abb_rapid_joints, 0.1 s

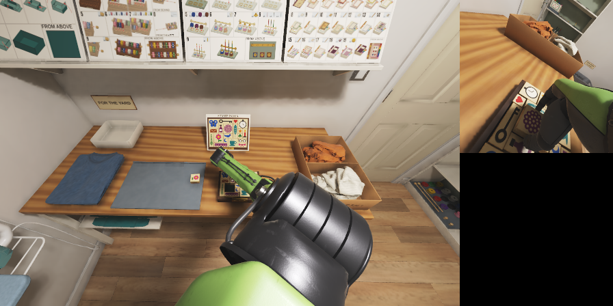R joints 11 29 67 -104 131, 359 -480 66, 4 -2 -100, -80 -60 -1, 31, tips 15 14 124, 15 77 125, 6 44 71, -10 40 64. Torso joints 855. Base. Head -52 49. Camera 98 -62 828, 41 -52 -75, -78 -62 0
MoveAbsJ [11.5,28.7,66.6,-103.6,131.3], vmax, fine, tool0;
g_MoveTo 31.3;
Set_thumb [14.8,14.0,124.3];
Set_index [14.8,76.9,125.2];
Set_middle [6.3,43.7,71.5];
Set_ring [-10.0,40.1,63.7];
Set_torso [855.2];
Set_base [0.0,0.0,0.0];
Set_head [-51.6,48.8];

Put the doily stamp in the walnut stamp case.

MoveAbsJ [11.5,28.5,65.5,-102.4,131.4], vmax, fine, tool0;
g_MoveTo 16.3;
Set_thumb [14.8,17.3,123.7];
Set_index [15.0,74.0,124.9];
Set_middle [6.3,43.7,71.9];
Set_ring [-10.0,40.2,63.6];
Set_base [-0.1,0.0,0.0];
Set_head [-51.5,48.8];
